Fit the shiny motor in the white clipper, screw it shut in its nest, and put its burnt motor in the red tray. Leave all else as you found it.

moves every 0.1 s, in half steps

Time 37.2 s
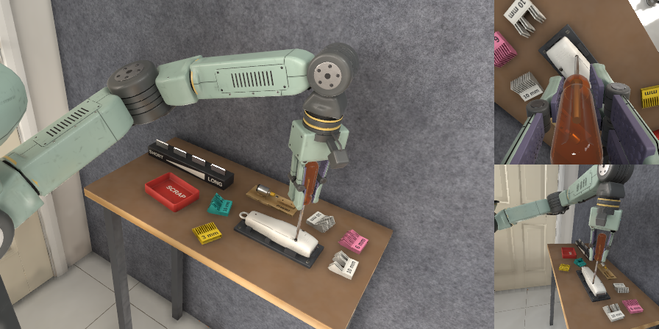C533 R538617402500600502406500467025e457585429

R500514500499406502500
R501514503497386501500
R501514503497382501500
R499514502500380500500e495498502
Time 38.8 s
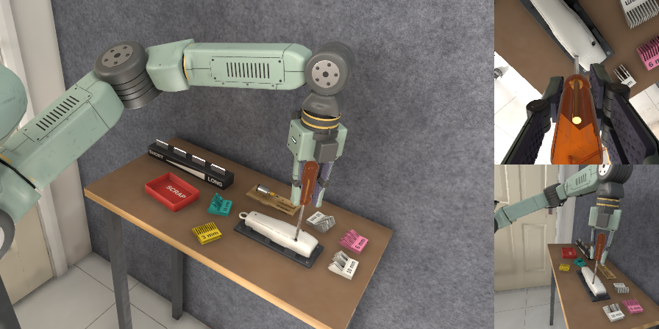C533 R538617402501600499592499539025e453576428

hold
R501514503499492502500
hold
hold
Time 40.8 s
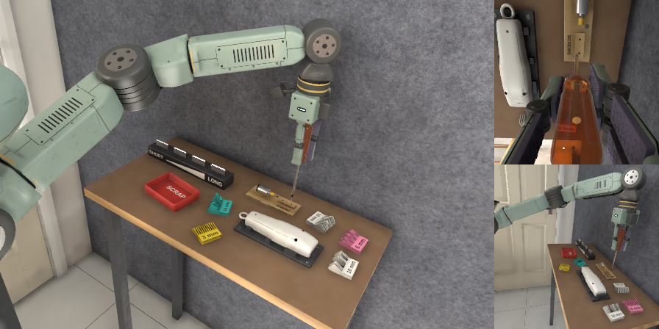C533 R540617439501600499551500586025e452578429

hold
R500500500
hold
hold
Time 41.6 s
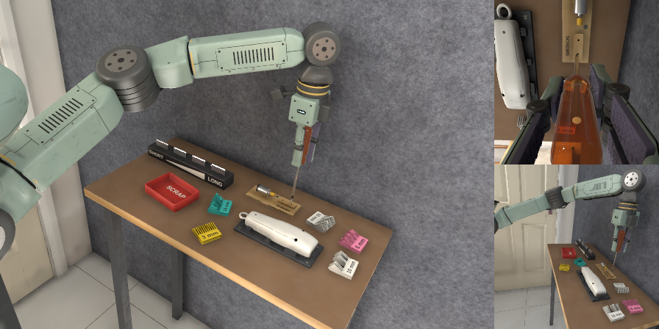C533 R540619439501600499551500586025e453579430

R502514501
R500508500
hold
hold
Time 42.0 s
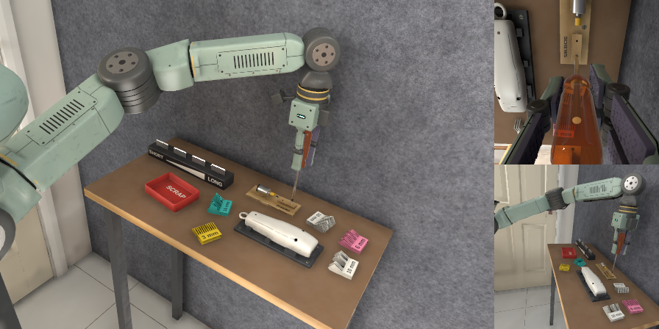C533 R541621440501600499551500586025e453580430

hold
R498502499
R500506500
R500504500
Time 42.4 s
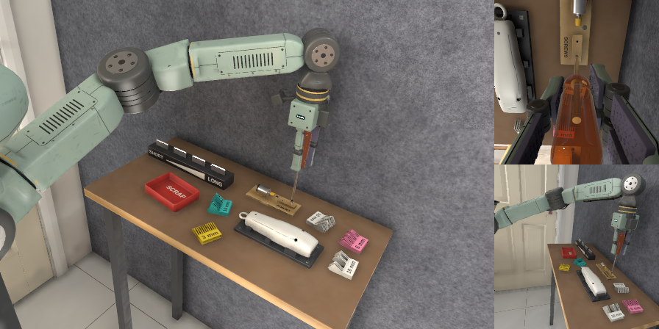C533 R541622440501600499551500586025e452580431

R501500498
R495500491
R492496485
R488484483
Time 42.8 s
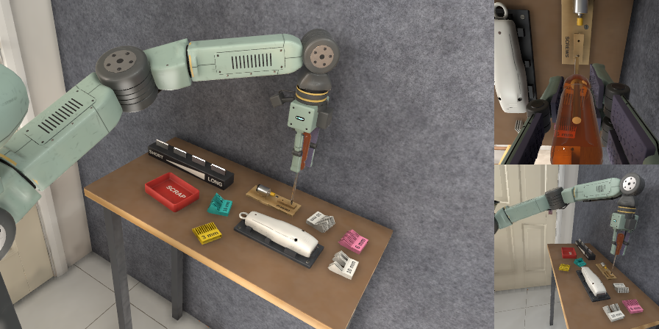C533 R540622438502600500551499586025e451579431

R490470475497508501500
R501454453498548499500
R510446431500594500500
R511456432500620500500
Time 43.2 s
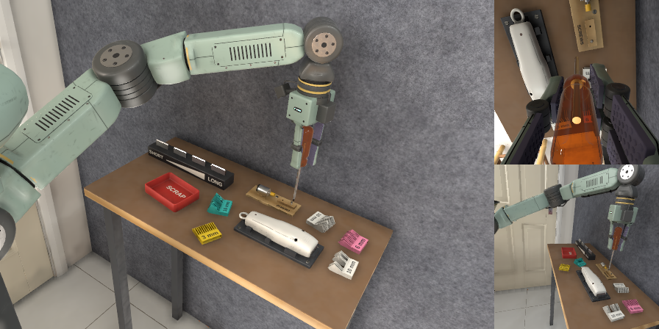C533 R540613429501600499576500565025e452576429

R508474453500624500500
R505492476500624500500
R504498484500624500500
R502500487500622500500
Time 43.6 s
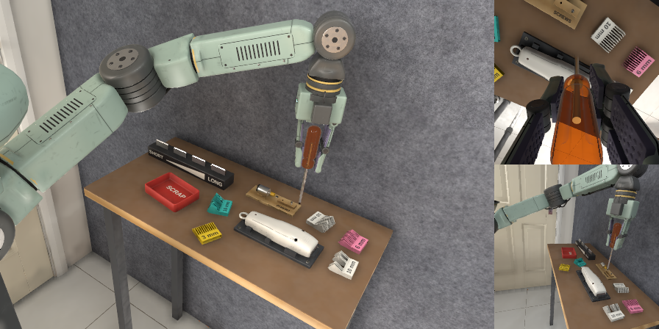C533 R541610422500600498598500483025e456578426

R503500486500626500500
R503500486500626500500
R503500486500624500500
R502500487500626500500
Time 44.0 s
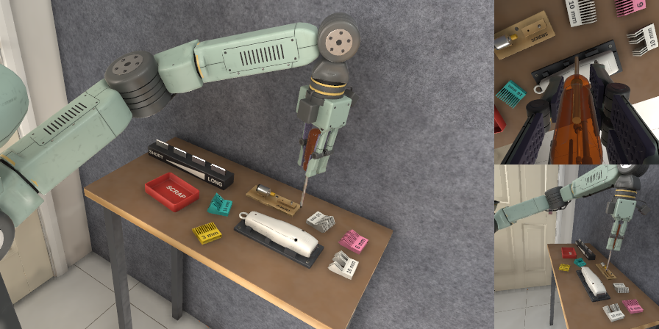C533 R541610419498600499548500412025e458580426

R502500487500622500500
R502500487500622500500
R502500487500626500500
R503500486500626500500
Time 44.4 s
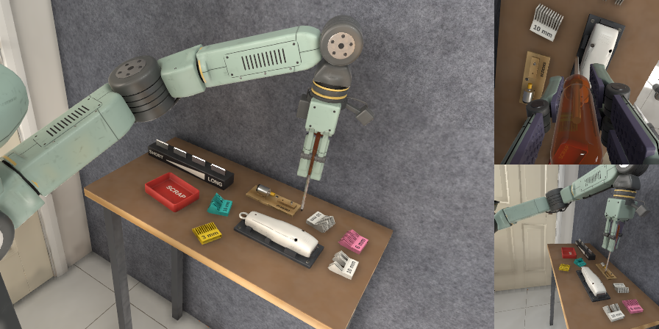C533 R542610417498600501462500408025e459582426

R504500487500624500500
R503500486500626500500
R502500487500622500500
R502500487500626500500
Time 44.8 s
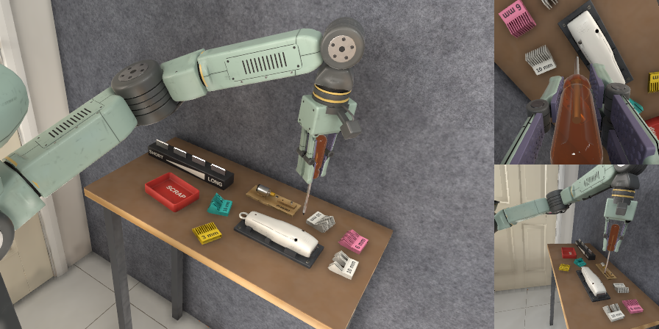C533 R542610414500600502405500470025e460583426

R502500487500626500500e497498501
R502500487500624500500e497496501
R502500487500624500500
R504500488500624500500
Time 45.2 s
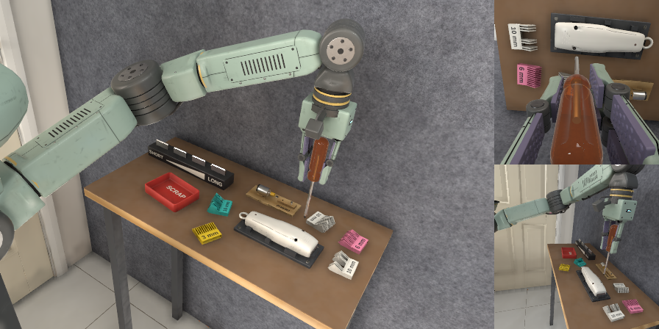C533 R543610411501600502417500556025e460584426

R503502490500622500500
R501508494500620500500
R500512496500612500500
R500508500500572500500
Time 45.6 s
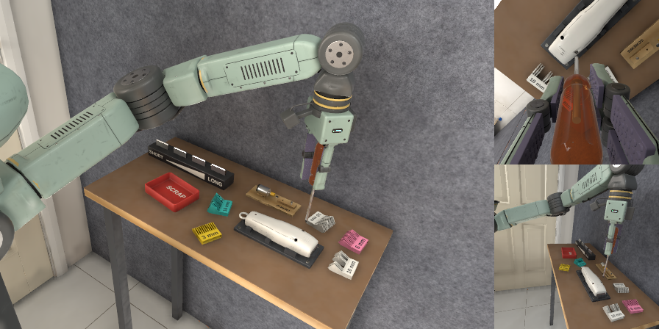C533 R543612410502600500487500599025e461586427

hold
hold
hold
R498516499500500500500e495500506
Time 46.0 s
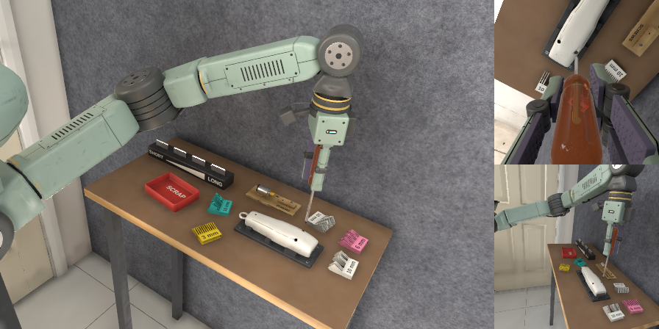C533 R543612410502600500500500600025e461587427

R497532496e488498510
R496532498e488502512
R498518499e495504506
R500514500500492500500e497508505
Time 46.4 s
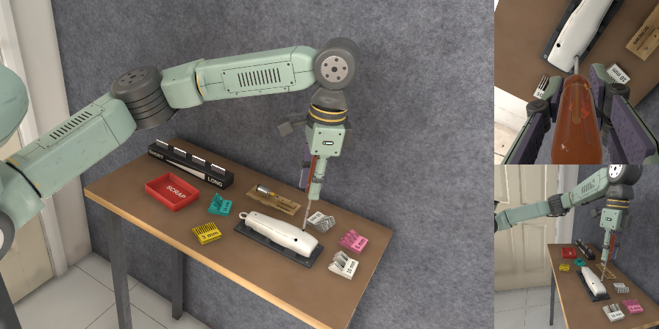C533 R543617409502600500500500600025e459587429

R500518500500478500500e497506505
R500514500499440502500
R502514501499402502500
R502514501499380502500
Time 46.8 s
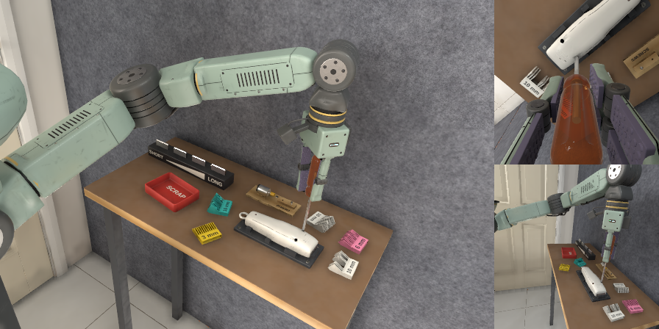C533 R543618409502600501462500592025e458586429

R502514501499376502500
R500514500499374502500
R500514500499376502500
R500514500499376502500
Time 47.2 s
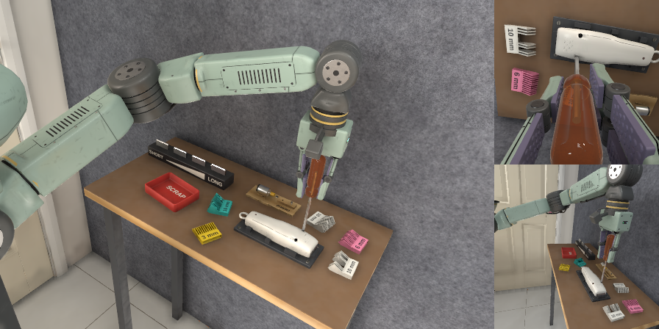C533 R543618409501600502405500530025e458583428

R502514501497374501500
R502514501497374501500e501498498
R500514500499372502500e501500498
R500514500499374502500
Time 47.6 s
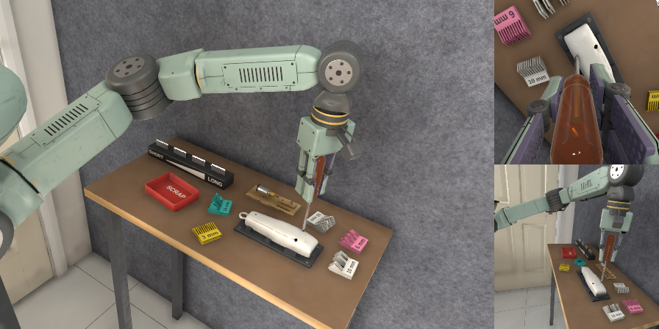C533 R543618409500600502417501445025e458581426

R500514500497376501500
R500514500497374501500
R500514500497372501500
R502514501499376502500
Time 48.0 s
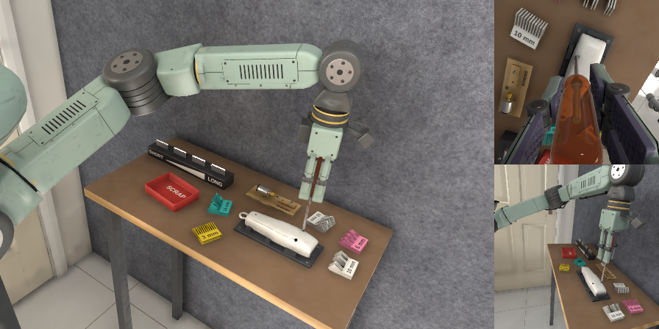C533 R543618409499600501489501401025e457578425

R502514501497374501500
R502514501499374502500
R500514500499372502500e497506505
R500514500499376502500e497514510
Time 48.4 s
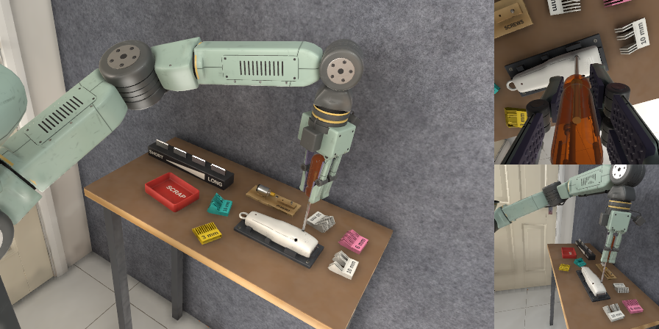C533 R543618409499600499571500429025e456575424

R500514500497376501500e496506509
R500514500497374501500e496510509
R500514500499372502500e495506506
R502514501499374502500e499510506
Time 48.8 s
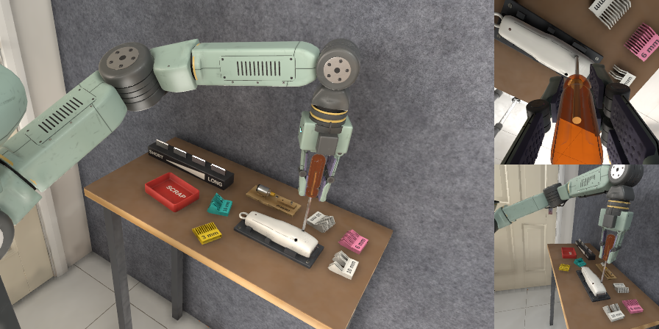C533 R543618409501600499600499508025e455576426

R502514501499372502500e500506504
R502514501499372502500e495498502
R500514500500382500500
R500514500500424500500
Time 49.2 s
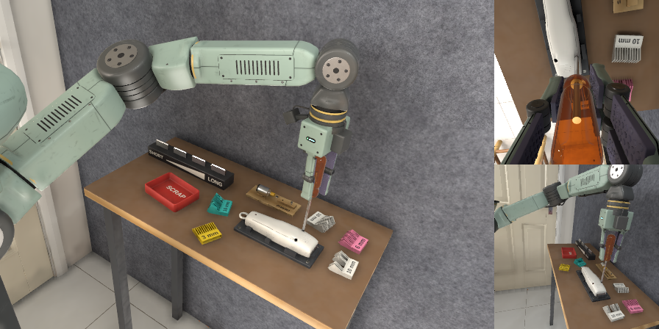C533 R543618409502600499559499581025e455575425

R502514501499466502500
hold
hold
R500506500500546500500
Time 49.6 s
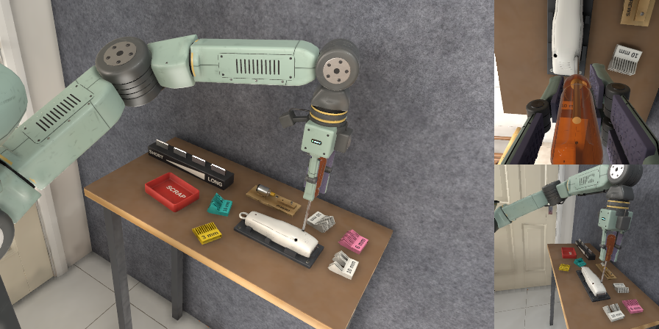C533 R543618409501600500546500589025e455574425

R500500500500592500500
R502500501499616502500
R502500501499620502500
R500500500500620500500
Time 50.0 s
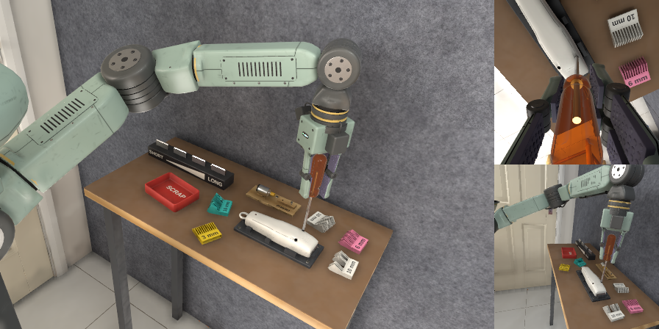C533 R543618410500600498594500534025e456578426

R500500500498618499500
R500500500500618500500
R500500500500620500500
R500500500500618500500
